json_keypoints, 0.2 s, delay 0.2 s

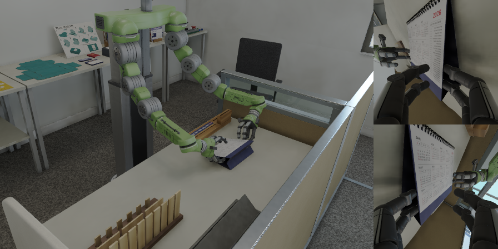R 629 -83 80, 22 86 -47, -27 51 82, 69, tips 18 -43 147, 18 43 147, -18 43 147, -18 -43 146. L 647 121 62, 15 -83 -54, 31 55 -77, 25, tips 18 20 146, 18 -20 146, -18 -20 146, -18 20 147. Base. Camera 1270 -1231 939, -53 70 -48, 78 62 4
{"right": {"points": [603.3, -186.3, 135.8, 641.3, -106.4, 43.2, 617.5, -60.5, 116.2], "thumb": [18.4, -42.8, 146.6], "index": [18.4, 42.7, 146.5], "middle": [-18.4, 42.6, 146.6], "ring": [-18.4, -42.7, 146.3]}, "left": {"points": [629.2, 220.7, 126.2, 653.8, 133.4, 44.5, 639.9, 108.7, 78.8], "thumb": [18.5, 20.5, 146.3], "index": [18.4, -20.0, 146.3], "middle": [-18.4, -19.9, 146.2], "ring": [-18.4, 20.3, 146.6]}, "base": [0.0, 0.0, 0.000]}

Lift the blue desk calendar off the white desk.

{"right": {"points": [603.1, -186.2, 136.2, 641.3, -106.5, 43.5, 617.6, -60.5, 116.4], "thumb": [18.4, -42.2, 146.7], "index": [18.4, 42.8, 146.8], "middle": [-18.4, 42.7, 146.9]}, "left": {"points": [630.9, 223.9, 124.5, 654.9, 135.9, 43.4, 641.1, 111.5, 78.0], "thumb": [18.4, 20.3, 146.3], "index": [18.4, -20.3, 146.4], "middle": [-18.4, -20.2, 146.2], "ring": [-18.4, 19.6, 146.4]}, "base": [0.0, -0.1, 0.000]}
